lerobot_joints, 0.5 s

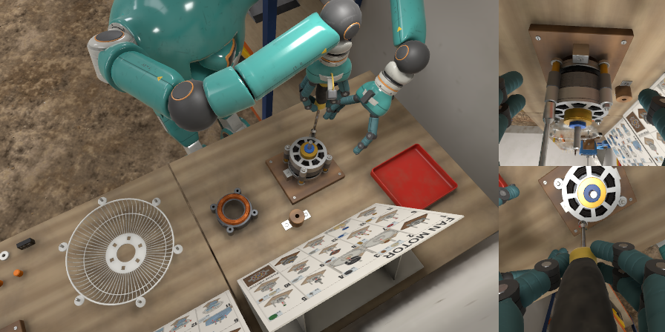R joints 130 31 -65 77 104 -105 -151, 481 56 244, 0 0 -100, -65 -76 0, 15, tips 0 -17 145, 12 16 146, -12 17 146. L joints 123 70 -98 91 -41 62 19, 533 111 125, -12 -56 -82, 97 -23 1, 105, tips 0 61 146, 12 -60 147, -12 -61 147. Torso joints 387. Base. Camera 777 -405 930, -37 29 -88, 66 75 -3
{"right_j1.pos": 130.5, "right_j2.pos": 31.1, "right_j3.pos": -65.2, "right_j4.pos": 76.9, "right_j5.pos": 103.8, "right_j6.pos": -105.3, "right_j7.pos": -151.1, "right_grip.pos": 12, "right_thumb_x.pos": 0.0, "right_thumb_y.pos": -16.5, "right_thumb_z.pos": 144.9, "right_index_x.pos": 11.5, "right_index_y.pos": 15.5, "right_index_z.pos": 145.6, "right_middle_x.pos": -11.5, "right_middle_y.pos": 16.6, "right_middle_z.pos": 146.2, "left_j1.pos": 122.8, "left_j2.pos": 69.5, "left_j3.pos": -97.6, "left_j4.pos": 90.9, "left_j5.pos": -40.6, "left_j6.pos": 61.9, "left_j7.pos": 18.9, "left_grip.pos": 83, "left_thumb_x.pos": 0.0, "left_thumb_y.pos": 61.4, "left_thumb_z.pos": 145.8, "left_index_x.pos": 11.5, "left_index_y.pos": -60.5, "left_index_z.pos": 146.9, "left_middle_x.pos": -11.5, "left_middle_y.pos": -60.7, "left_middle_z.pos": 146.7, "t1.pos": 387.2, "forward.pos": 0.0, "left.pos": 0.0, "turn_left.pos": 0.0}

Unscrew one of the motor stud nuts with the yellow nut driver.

{"right_j1.pos": 135.5, "right_j2.pos": 32.5, "right_j3.pos": -71.8, "right_j4.pos": 76.0, "right_j5.pos": 109.3, "right_j6.pos": -101.7, "right_j7.pos": -127.9, "right_grip.pos": 0, "right_thumb_x.pos": 0.0, "right_thumb_y.pos": 6.5, "right_thumb_z.pos": 133.9, "right_index_x.pos": 11.5, "right_index_y.pos": -3.3, "right_index_z.pos": 136.8, "right_middle_x.pos": -11.5, "right_middle_y.pos": -2.1, "right_middle_z.pos": 138.2, "left_j1.pos": 123.1, "left_j2.pos": 69.6, "left_j3.pos": -97.6, "left_j4.pos": 90.9, "left_j5.pos": -40.6, "left_j6.pos": 62.0, "left_j7.pos": 19.0, "left_grip.pos": 84, "left_thumb_x.pos": 0.0, "left_thumb_y.pos": 62.2, "left_thumb_z.pos": 145.9, "left_index_x.pos": 11.5, "left_index_y.pos": -60.6, "left_index_z.pos": 146.7, "left_middle_x.pos": -11.5, "left_middle_y.pos": -60.9, "left_middle_z.pos": 147.0, "t1.pos": 386.1, "forward.pos": -0.2, "left.pos": 0.0, "turn_left.pos": 0.0}
